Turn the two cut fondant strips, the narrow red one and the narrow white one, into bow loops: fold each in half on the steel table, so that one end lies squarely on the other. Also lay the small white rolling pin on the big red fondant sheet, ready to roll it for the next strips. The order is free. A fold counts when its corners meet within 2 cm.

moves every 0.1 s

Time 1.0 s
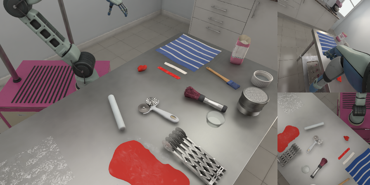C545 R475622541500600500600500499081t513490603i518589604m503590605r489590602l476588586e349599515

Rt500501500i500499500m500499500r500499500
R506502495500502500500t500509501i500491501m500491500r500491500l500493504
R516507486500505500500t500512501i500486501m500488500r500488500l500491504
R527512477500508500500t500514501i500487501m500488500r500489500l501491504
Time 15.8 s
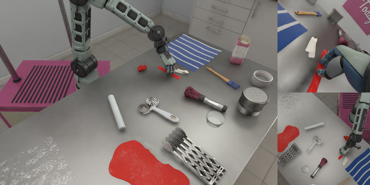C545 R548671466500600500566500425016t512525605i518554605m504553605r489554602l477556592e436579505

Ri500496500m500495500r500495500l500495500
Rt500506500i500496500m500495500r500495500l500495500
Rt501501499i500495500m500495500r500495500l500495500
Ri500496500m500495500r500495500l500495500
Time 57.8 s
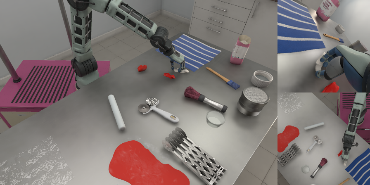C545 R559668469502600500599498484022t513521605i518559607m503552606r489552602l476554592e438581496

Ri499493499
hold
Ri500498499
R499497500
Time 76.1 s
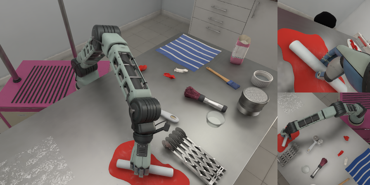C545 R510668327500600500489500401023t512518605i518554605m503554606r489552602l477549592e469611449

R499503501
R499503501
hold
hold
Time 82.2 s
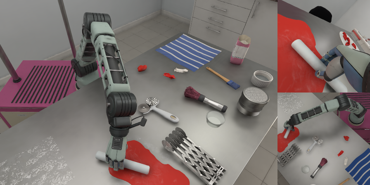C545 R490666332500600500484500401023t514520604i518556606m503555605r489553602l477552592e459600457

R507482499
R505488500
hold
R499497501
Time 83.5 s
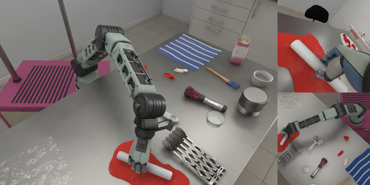C545 R510665328500600500471500404023t514520604i518556606m504555605r489553602l477551592e473613450

R507509499
R503505500
R501504501
R500501501
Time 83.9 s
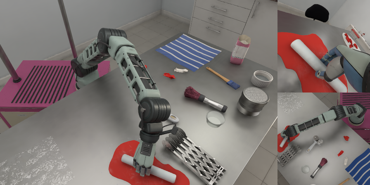C545 R513668327500600500471500404023t514520604i518556606m504555605r489553602l477551592e475615449

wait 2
Rt499517495i500490497m500496498r501497499
R499498501t499506499i500497499m500499499r500499500
Rt500499500i500501500m500501500r500501500l500501500
Rt500498500i500502500m500502500r500502500l500503500
Rt500497500i500503500m500503500r500504500l500504500
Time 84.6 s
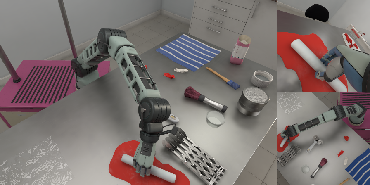C545 R513668327500600500471500404027t514517604i518558606m504556605r489554603l477553592e475615449

R499497501t500497500i500504500m500504500r500505500l500505500
R499491501t500491500i500511500m500512500r500513500l500514500
R499484501t499484500i500518500m500518501r500519500l499520500
R498471503t499487500m500515500r500515500l499517499
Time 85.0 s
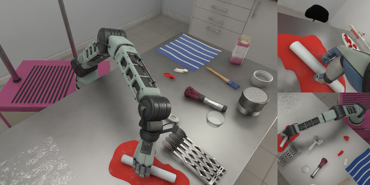C545 R513665327500600500471500404048t513508605i518569606m503568606r489567603l477568593e475615449

R497461506m500509500r500511499l500509498
R492458515t500498500l500504498
R488461523
R486462526
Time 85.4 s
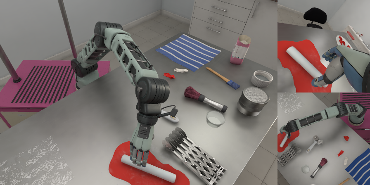C545 R510648333500600499471500404064t513501605i518577606m503577606r489578602l477575592e470608454

R486466525
R488472521
R491478517
R494488509
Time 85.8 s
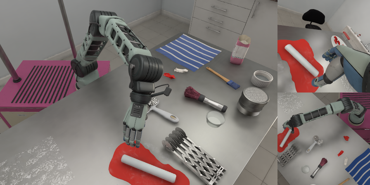C545 R505636342500600499471499404064t513501605i518578606m503577606r489578602l477576591e465600463

hold
hold
hold
hold
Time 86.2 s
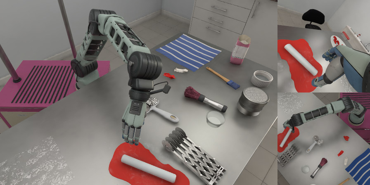C545 R505636343500600500471500404064t513501605i518578606m503577606r489578602l477576591e465600463

hold
hold
hold
hold
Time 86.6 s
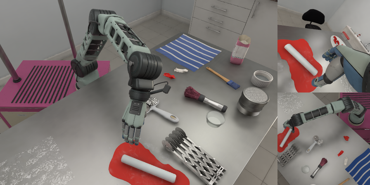C545 R505636343500600500471500404064t513501605i518578606m503577606r489578602l477576591e465600463

hold
hold
hold
hold
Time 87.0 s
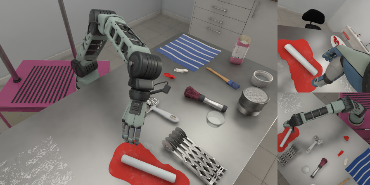C545 R505636343500600500471500404064t513501605i518578606m503577606r489578602l477576591e465600463

done
